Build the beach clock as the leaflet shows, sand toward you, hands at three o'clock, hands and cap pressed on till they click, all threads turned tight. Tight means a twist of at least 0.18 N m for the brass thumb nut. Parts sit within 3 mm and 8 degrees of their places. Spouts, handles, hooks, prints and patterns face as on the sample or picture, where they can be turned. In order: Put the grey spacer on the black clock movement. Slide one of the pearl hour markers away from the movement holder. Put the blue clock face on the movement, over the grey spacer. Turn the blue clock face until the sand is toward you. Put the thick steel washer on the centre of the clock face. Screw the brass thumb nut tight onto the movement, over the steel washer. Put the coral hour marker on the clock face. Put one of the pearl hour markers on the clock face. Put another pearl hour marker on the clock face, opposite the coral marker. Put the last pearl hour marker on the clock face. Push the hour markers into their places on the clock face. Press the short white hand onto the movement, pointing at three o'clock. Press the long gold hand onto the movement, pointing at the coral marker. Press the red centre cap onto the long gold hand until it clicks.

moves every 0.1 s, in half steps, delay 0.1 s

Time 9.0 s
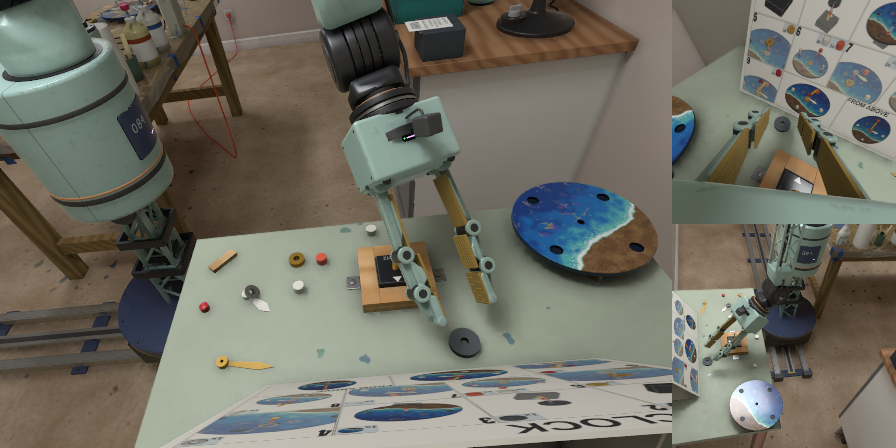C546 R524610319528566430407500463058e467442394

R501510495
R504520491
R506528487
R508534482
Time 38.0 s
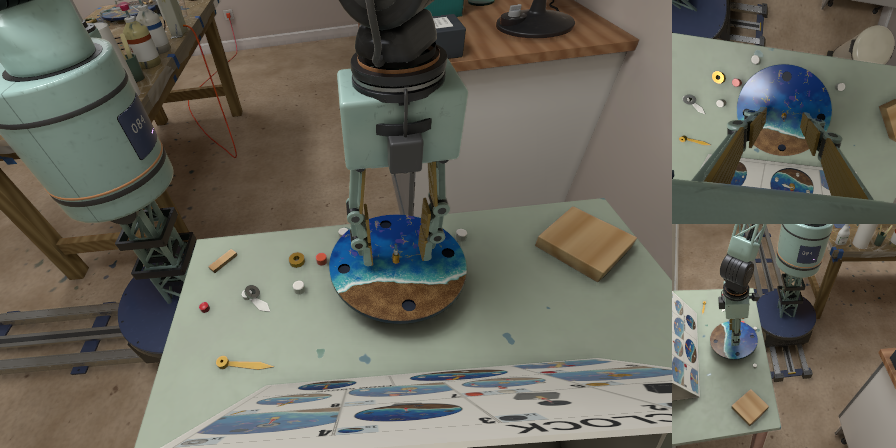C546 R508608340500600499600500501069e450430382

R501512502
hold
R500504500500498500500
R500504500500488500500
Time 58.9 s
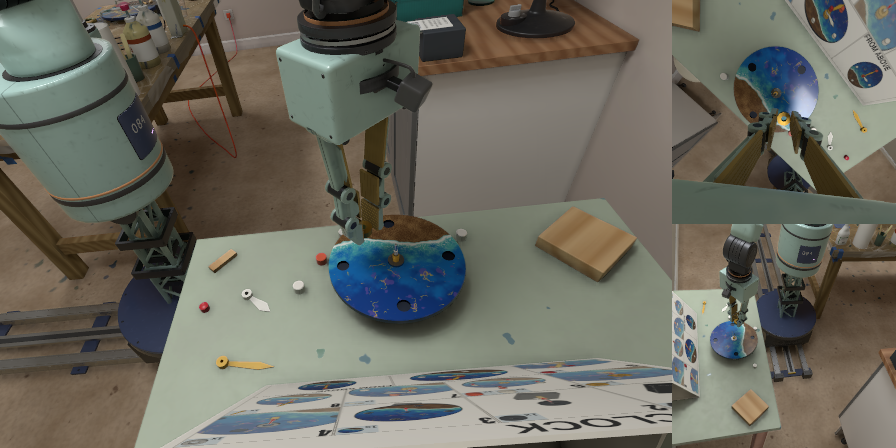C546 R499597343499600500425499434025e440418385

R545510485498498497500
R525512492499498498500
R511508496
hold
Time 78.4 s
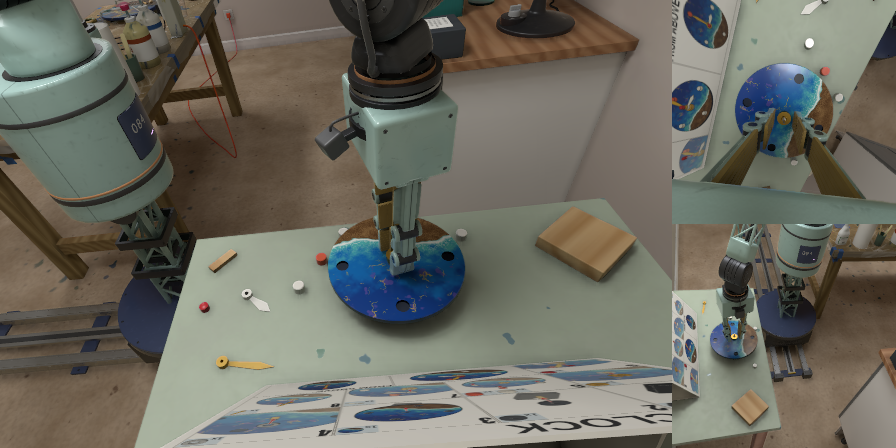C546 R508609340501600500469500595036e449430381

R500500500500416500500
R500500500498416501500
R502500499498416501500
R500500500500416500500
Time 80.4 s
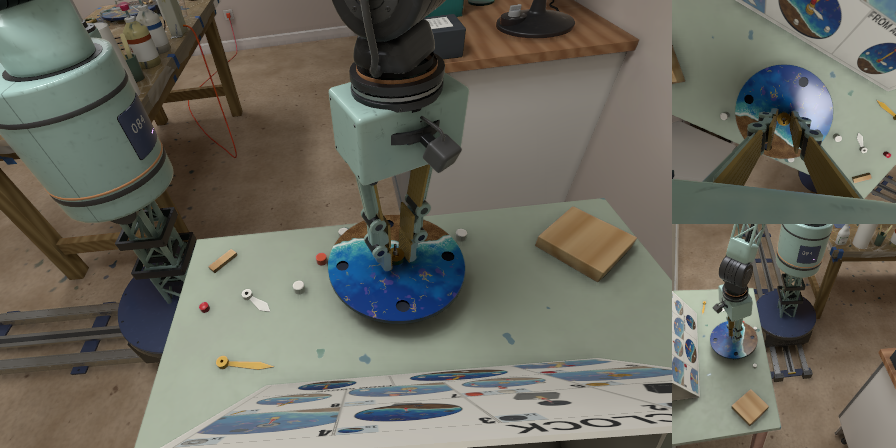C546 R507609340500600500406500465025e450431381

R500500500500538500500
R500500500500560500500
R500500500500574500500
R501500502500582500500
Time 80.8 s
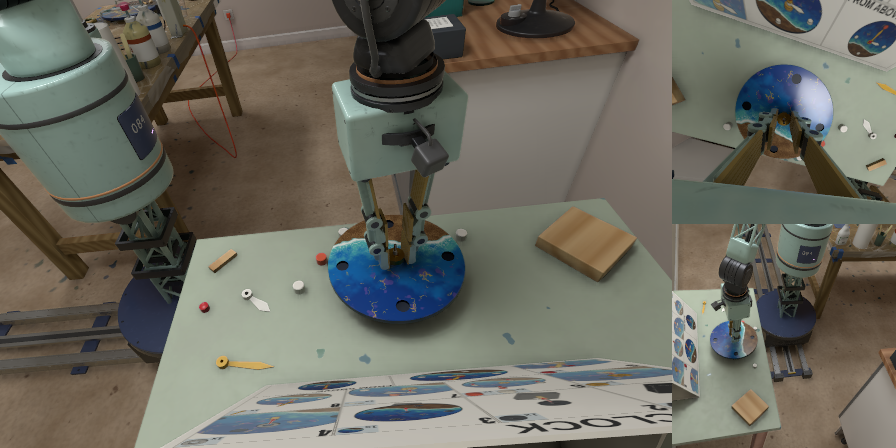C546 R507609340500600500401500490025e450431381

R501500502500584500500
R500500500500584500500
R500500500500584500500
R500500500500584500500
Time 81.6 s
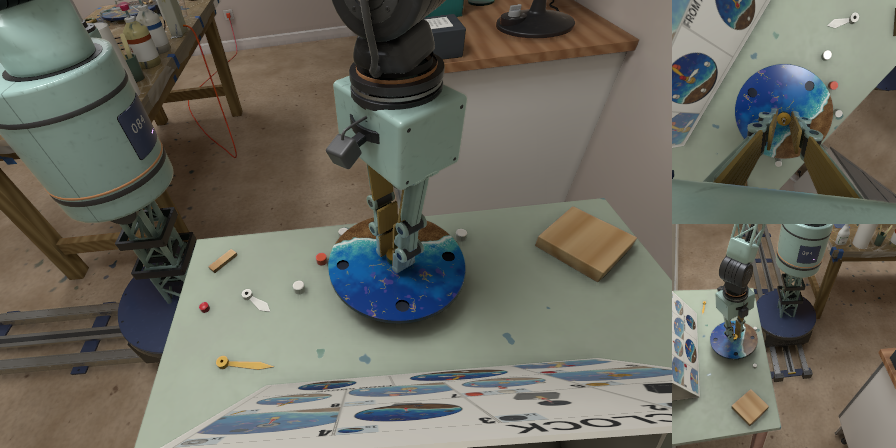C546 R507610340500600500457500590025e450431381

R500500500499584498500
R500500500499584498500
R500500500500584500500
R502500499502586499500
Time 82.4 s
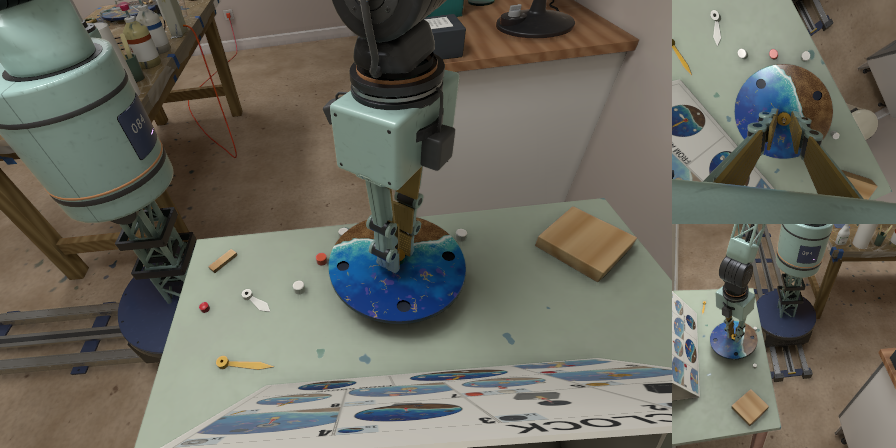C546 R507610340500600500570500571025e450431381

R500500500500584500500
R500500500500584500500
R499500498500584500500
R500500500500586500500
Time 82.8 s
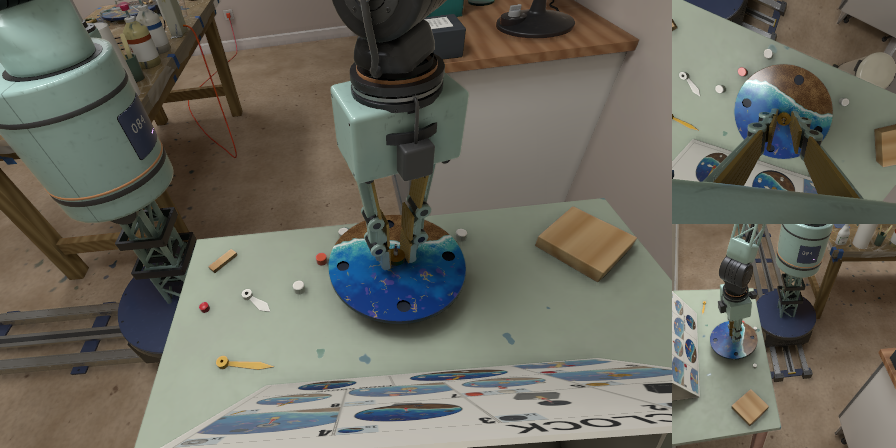C546 R508610340500600500598500518025e450431381

R499500498500586500500
R500500500500584500500
R499500498500584500500
R499500498500584500500
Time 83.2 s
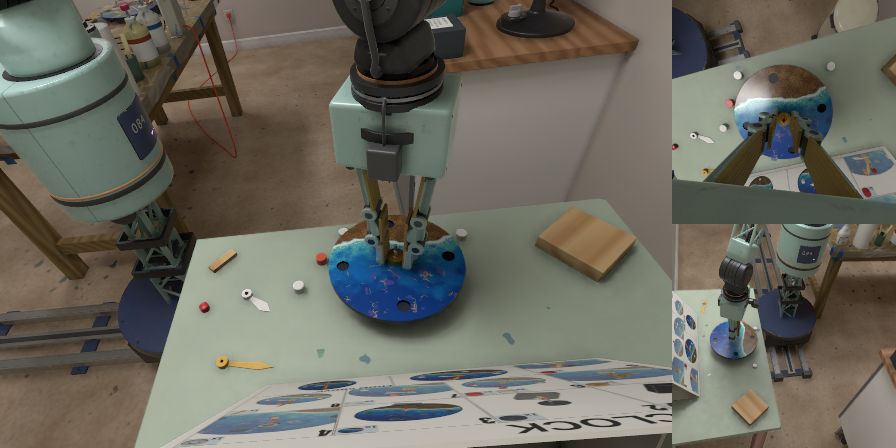C546 R508610340500600500590500457025e450431381

R499500498500584500500
R500500500500584500500
R500500500500586500500
R500500500500584500500
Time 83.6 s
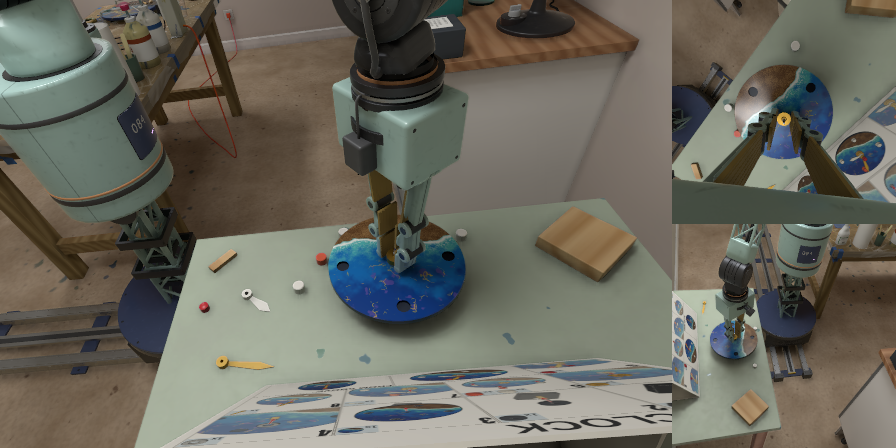C546 R508610340500600500556500417025e450431381

R499500498500584500500
R499500498500584500500
R500500500500578500500
R500500500500562500500
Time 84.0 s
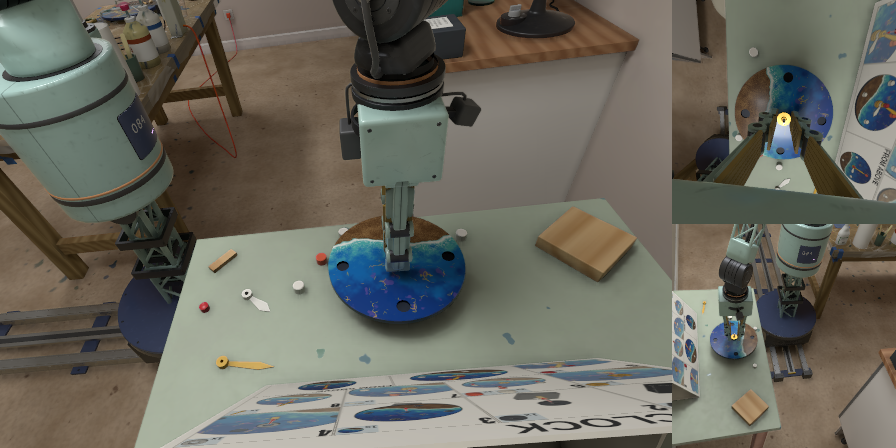C546 R508610340500600500498500400025e450431381

R500500500500542500500
R500500500500520500500
hold
hold
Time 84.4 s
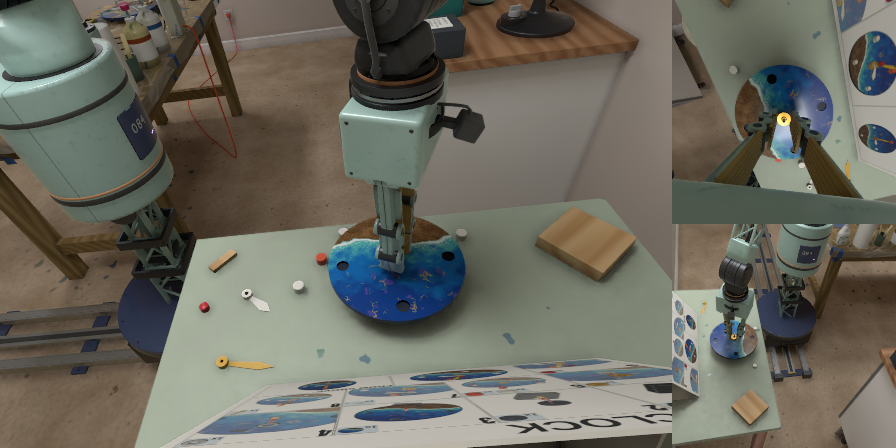C546 R508610340500600500458500409025e450431381

R500500500500500500511
hold
hold
hold
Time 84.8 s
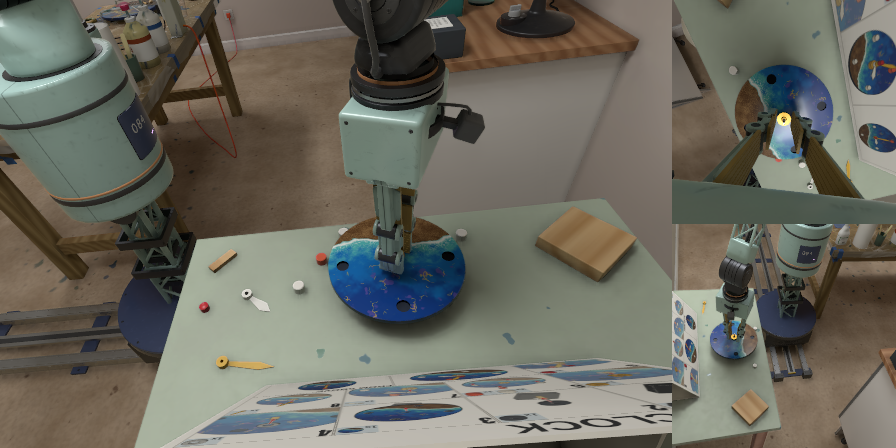C546 R508610340500600500458500409035e450431381

R500500500500498500500
R500500500500484500500
R500500500500466500500
R500500500500442500500
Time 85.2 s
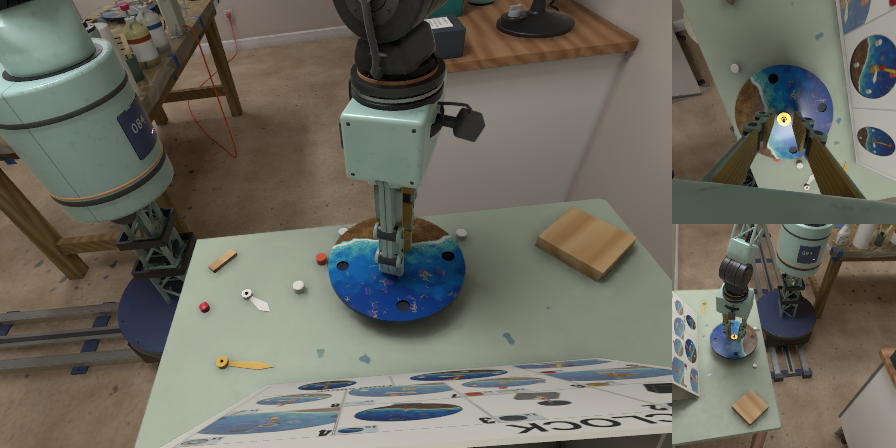C546 R508610340500600500462500407036e450431381

R500500500500424500500
R500500500500414500500
R500500500500414500500
R500500500500414500500
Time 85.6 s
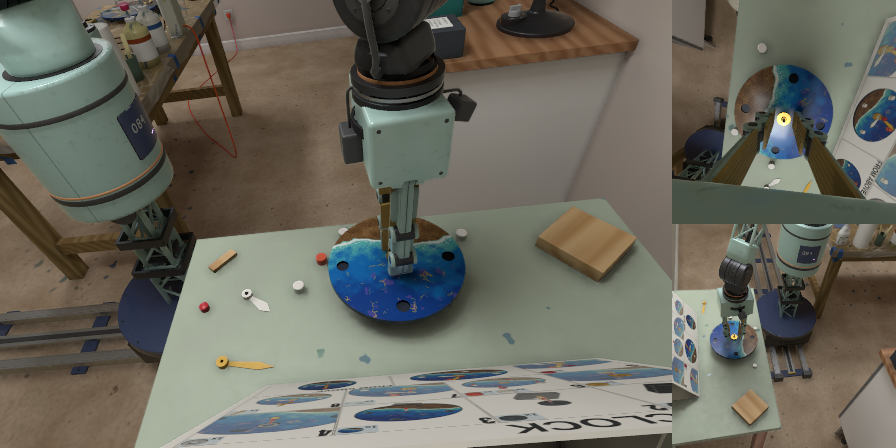C546 R508610340500600500511500401036e450431381

R500500500500414500500
R500500500500414500500
R500500500500414500500
R500500500500414500500
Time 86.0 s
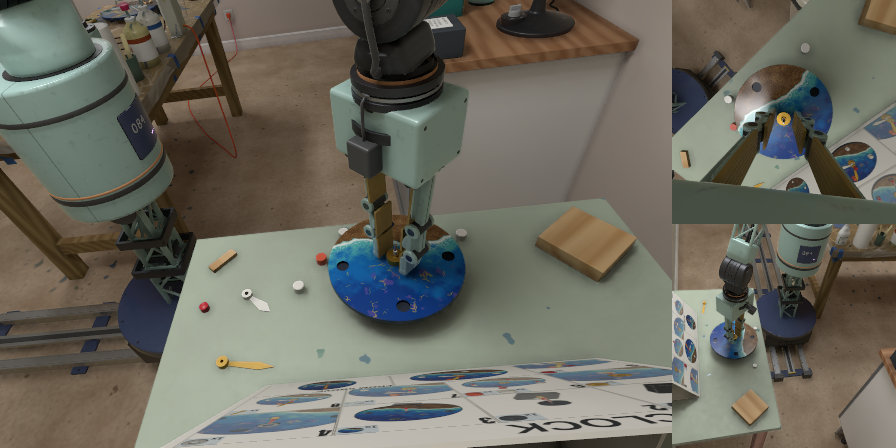C546 R508610340500600500573500432036e450431381

R500500500500414500500
R500500500500414500500
R500500500500414500500
R500500500500414500500
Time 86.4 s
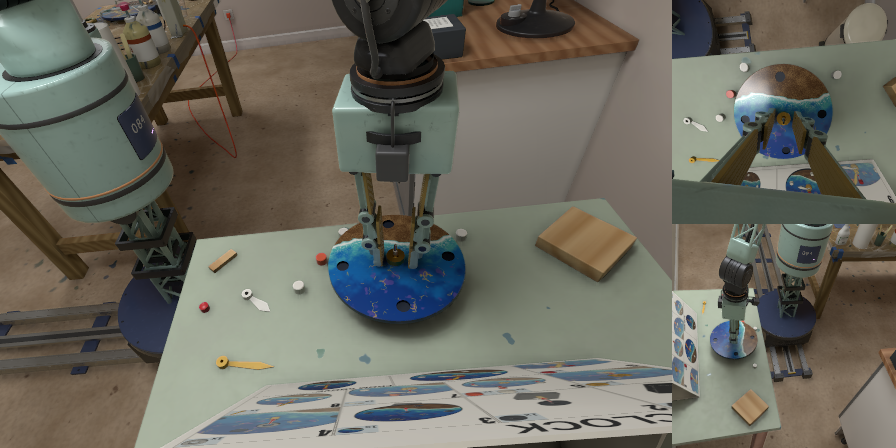C546 R508610340500600500599500488036e450431381

R500500500500414500500
R500500500500414500500
R500500500500414500500
R500500500500414500500
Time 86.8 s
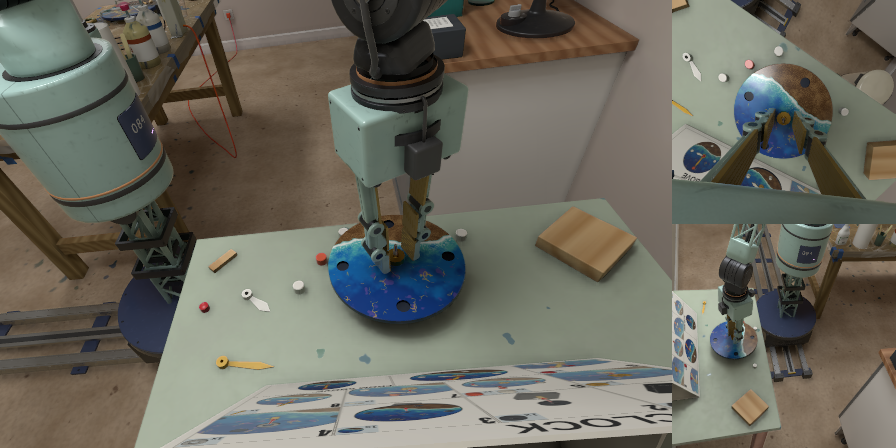C546 R508610340500600500588500548036e450431381

R500500500500416500500
R500500500500428500500
R500500500500448500500
R500500500500472500500
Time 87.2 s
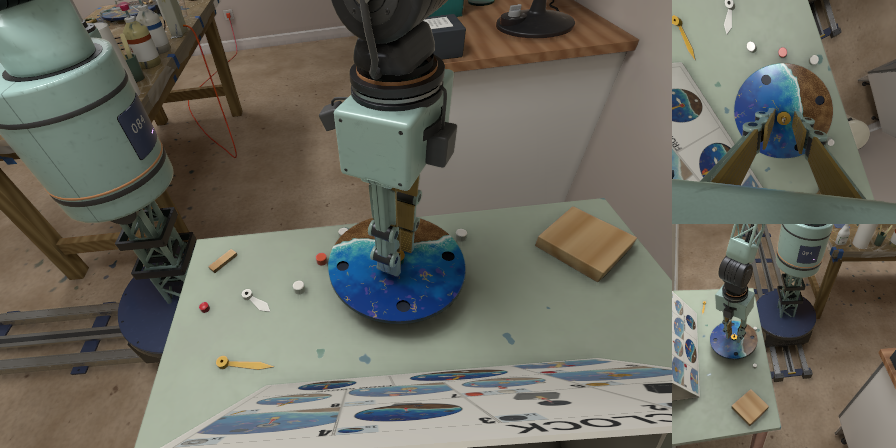C546 R508610340500600500549500587036e450431381

hold
hold
R500500500500500500464
hold
hold
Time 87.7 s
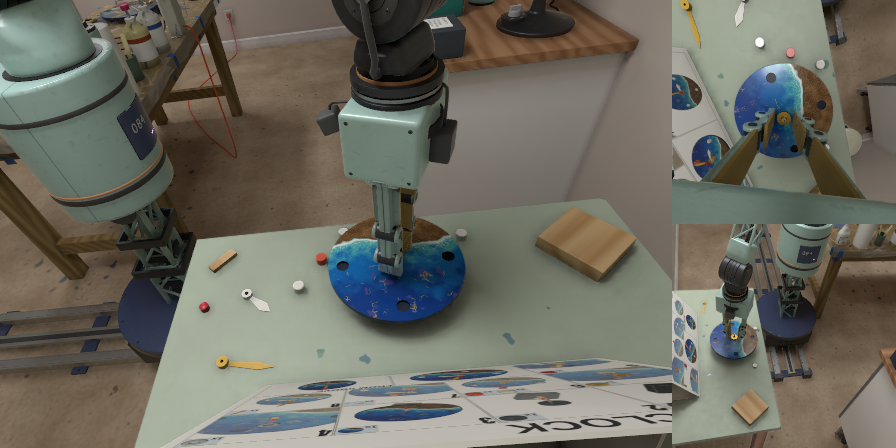C546 R508610340500600500541500591036e450431381

hold
hold
hold
R500500500500502500500
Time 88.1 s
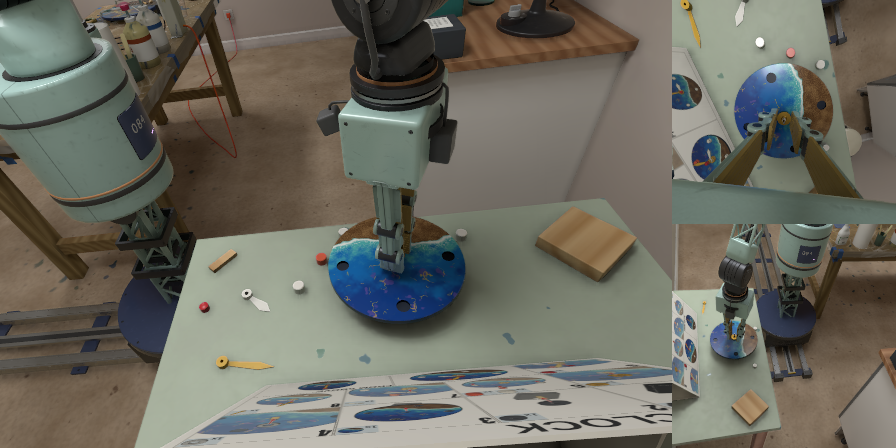C546 R508610340500600500541500591025e450431381

R500500500500516500500
R500500500500536500500
R500500500500560500500
R500500500500576500500
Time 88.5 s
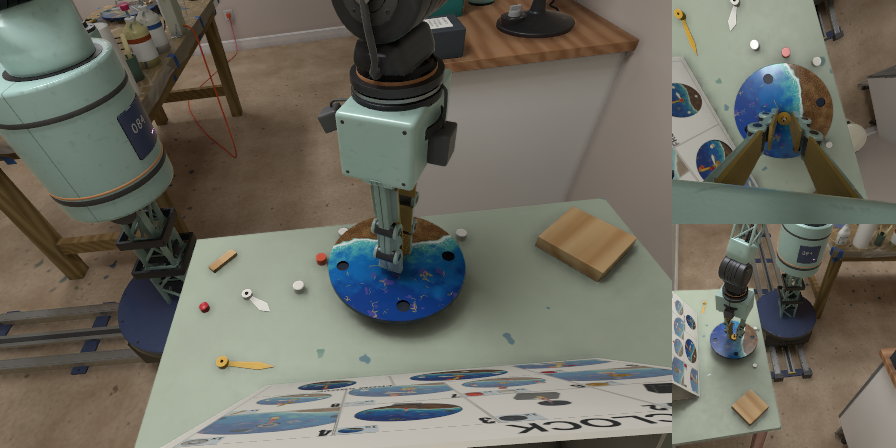C546 R508610340500600500552500585025e450431381

R500500500500584500500
R500500500500584500500
R500500500500586500500
R500500500500586500500
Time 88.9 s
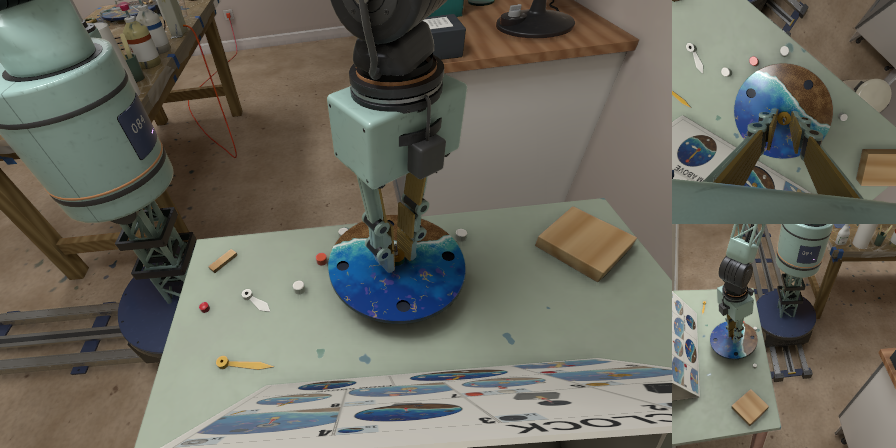C546 R508610340500600500590500543025e450431381

R500500500500586500500
R500500500500586500500
R500500500500586500500
R500500500500586500500
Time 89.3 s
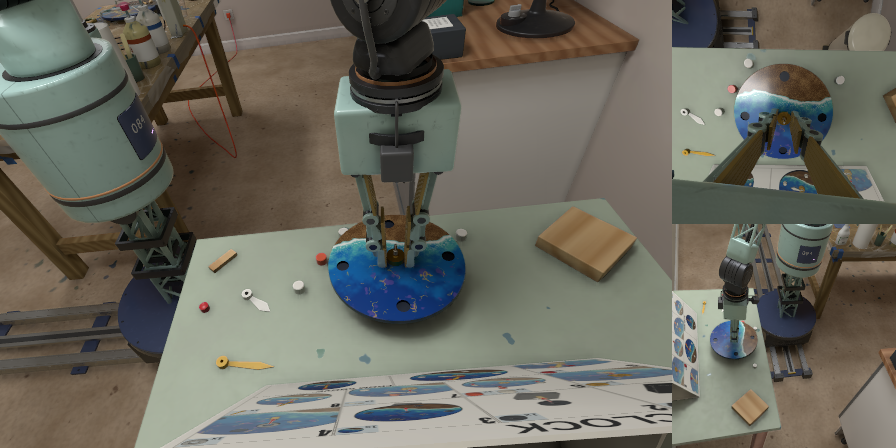C546 R508610340500600500598500482025e450431381

R500500500500586500500
R500500500502586499500
R500500500502580499500
R502500499500564500500
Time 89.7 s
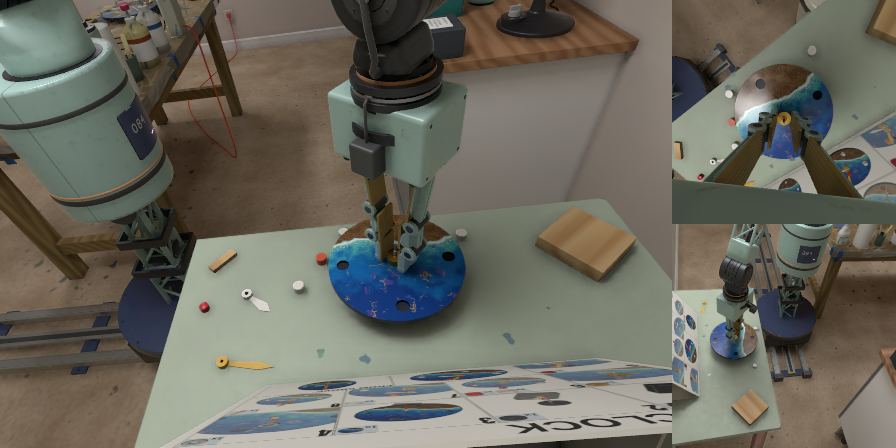C546 R507610340500600500575500433025e450431381

R502500499500544500500
R502500499500524500500
hold
hold
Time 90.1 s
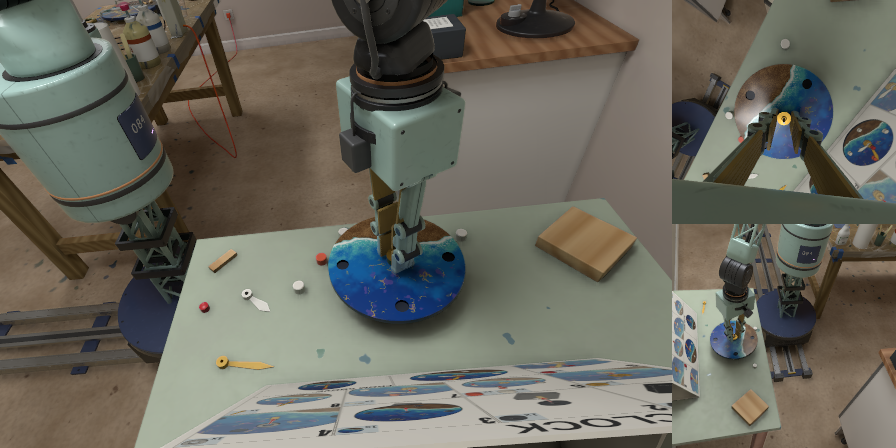C546 R507610340500600500542500409025e450431381

R502500499500504500511
hold
hold
hold
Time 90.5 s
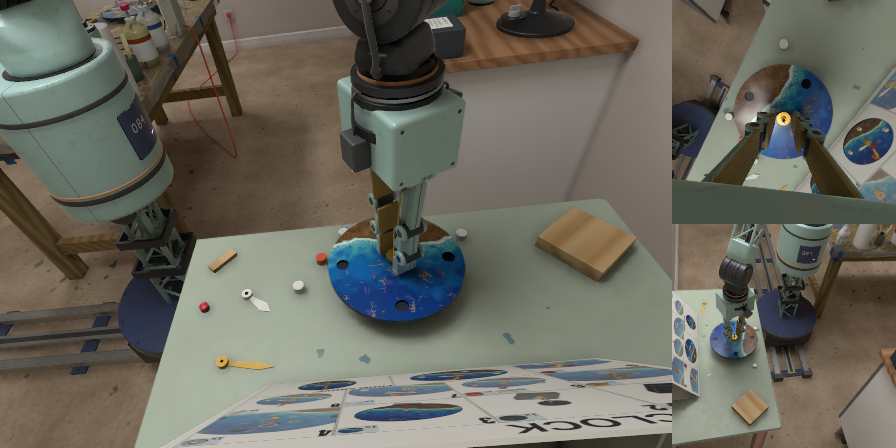C546 R508610340500600500541500409037e450431381

hold
hold
R500494500
R500486500
R498474501502500499500
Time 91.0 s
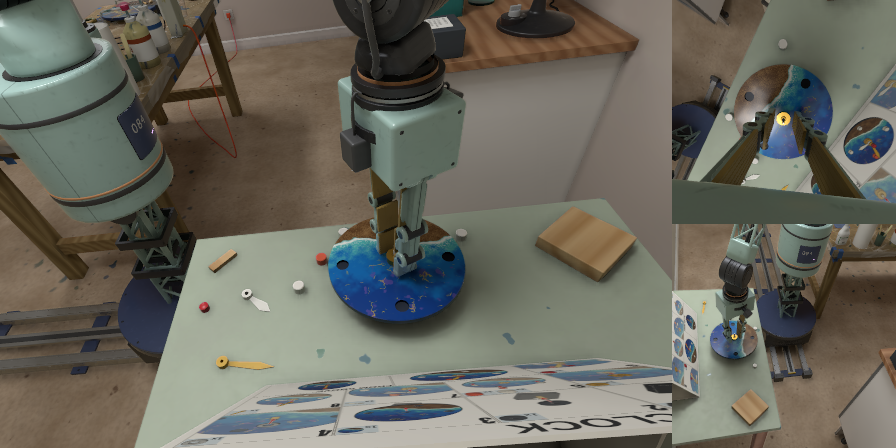C546 R508610340500600500541500409036e450431381

R497464502505502497497
R494460501509506492500
R490460503516510488500
R484466507523512484500
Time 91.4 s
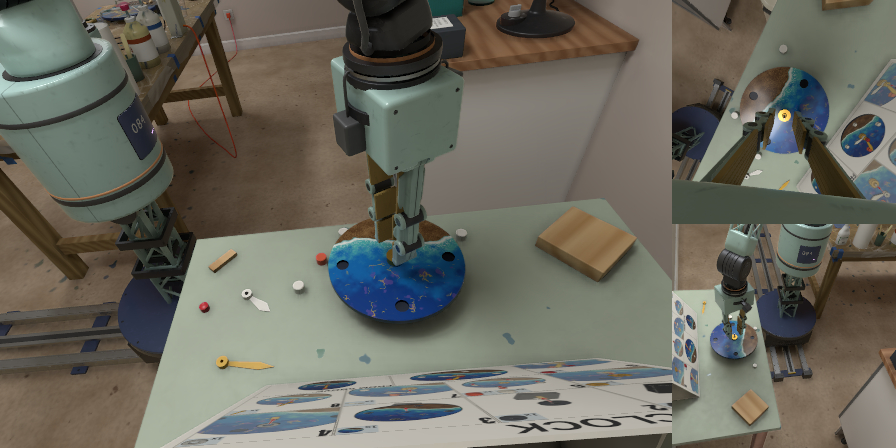C546 R507603340503600503539501408036e446426381

R478474511526514482500
R474482511529518478500
R470486513531520477500
R468492512530520475500
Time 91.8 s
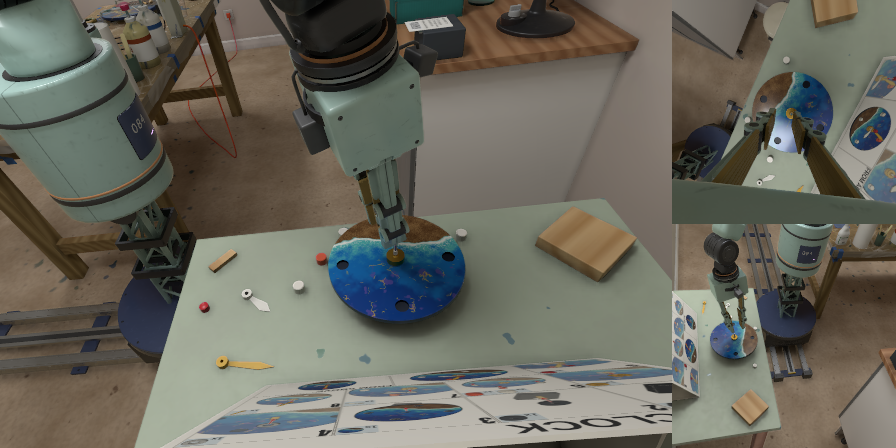C546 R503597342516597517530512405033e436421375

R466496513527522475500
R464498514524524474500
R464500514522524475500
R464502514519526477500
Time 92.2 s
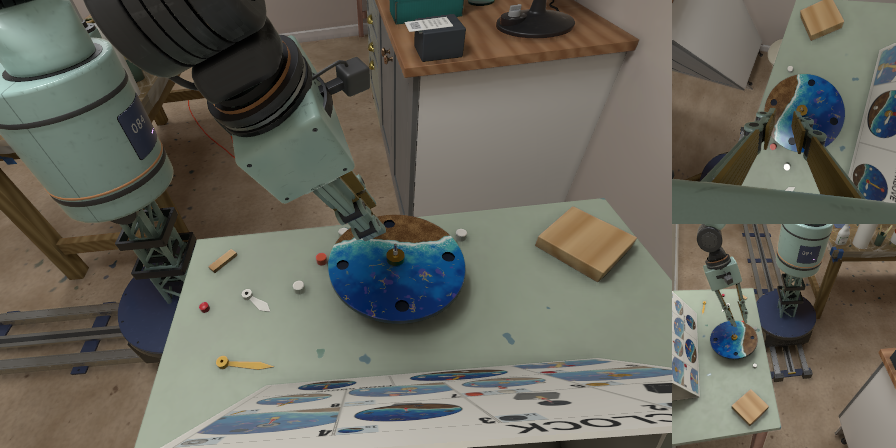C546 R497596345535589529518524405033e425420366

R463506515516528476500
R461506516513532478500
R458508516507534480500
R460512515502532485500
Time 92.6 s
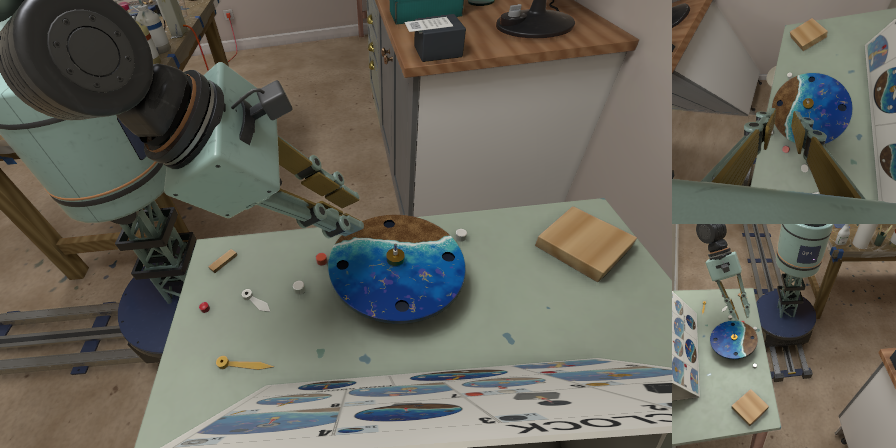C546 R489596348555578529503533405033e416420359

R461514516498530489500
R462516514492528495500
R463518515486526499500
R466524513480522505500
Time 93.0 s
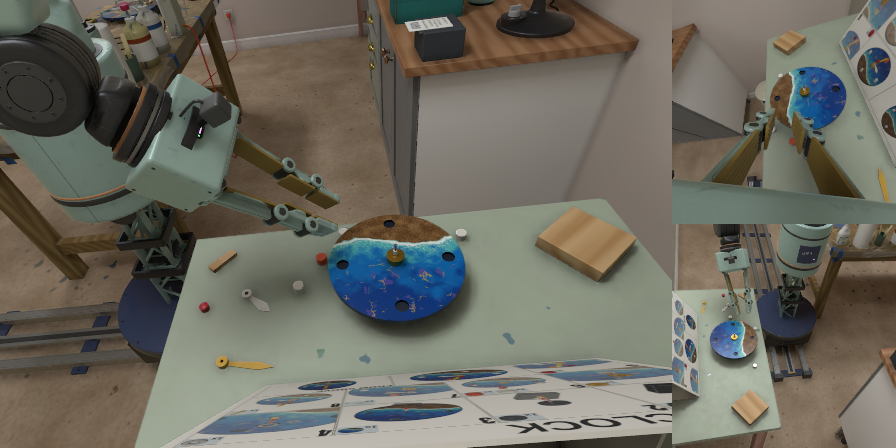C546 R482599351567573516487532406033e413421356

R470530513477520512500
R474532511476516514500
R481532507475510517500
R488528503477506516500
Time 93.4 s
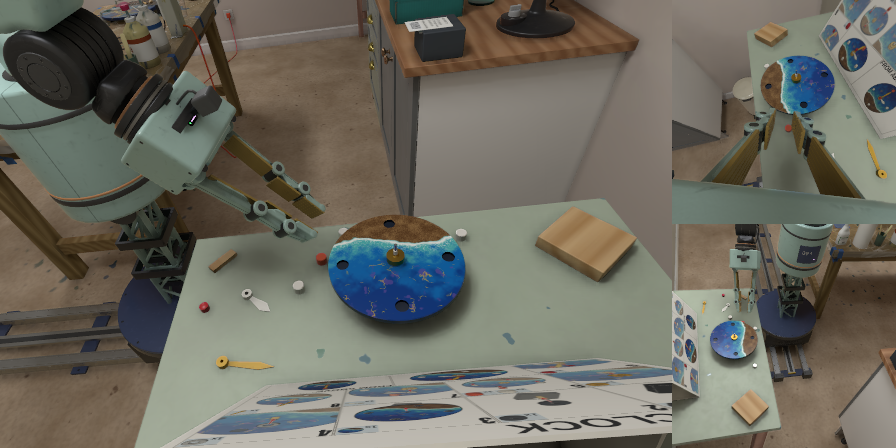C546 R474604354564576492470516406033e420422360

R495520503482504513500
R498512501489502509500
R503506501494502506500
hold
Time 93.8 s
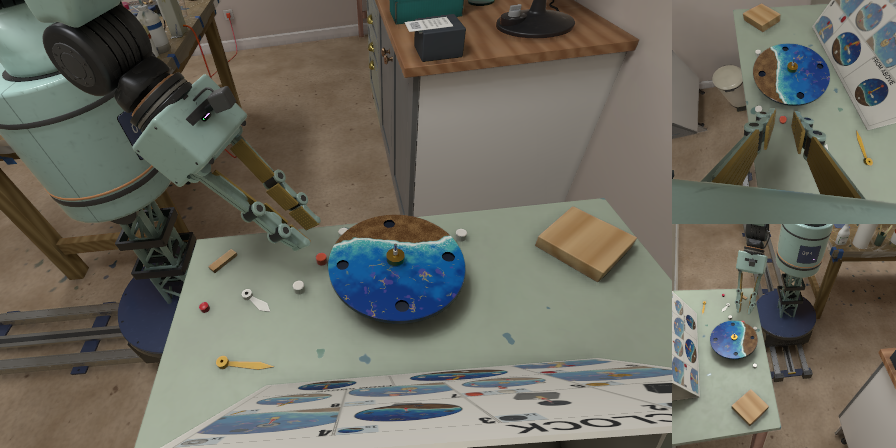C546 R472608354558579481467502406033e428424365

hold
hold
hold
hold
hold
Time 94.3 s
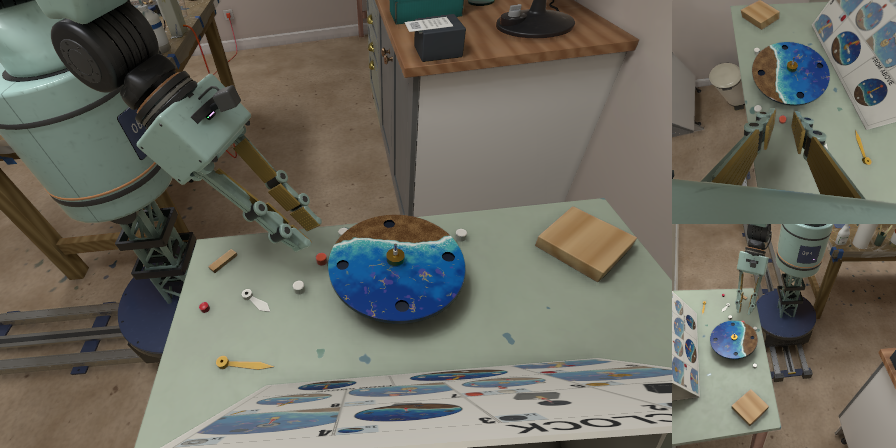C546 R472609354557580480466500406033e430424366

R503500501
hold
hold
hold
R502504499
